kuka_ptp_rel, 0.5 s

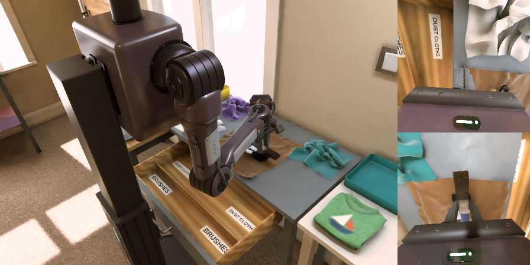R joints -1 1 -15 100 -24 -94 -52, 439 -106 871, 9 -1 -100, -100 0 -9, 27. L joints 74 33 -125 109 -49 -32 70, 326 129 821, 10 -1 -99, 99 -1 10, 2. Torso joints 846. Base. Camera -241 -683 1613, 45 67 -59, 78 -61 -10

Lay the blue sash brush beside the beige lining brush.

R: PTP_REL {A1 8.02, A2 -4.19, A3 -6.74, A4 -14.13, A5 1.34, A6 0.60, A7 2.11}
R: GRIP(24.2)
L: PTP_REL {A1 -0.01, A2 -0.06, A3 0.02, A4 0.05, A5 -0.08, A6 -0.07, A7 0.12}
L: GRIP(2.8)
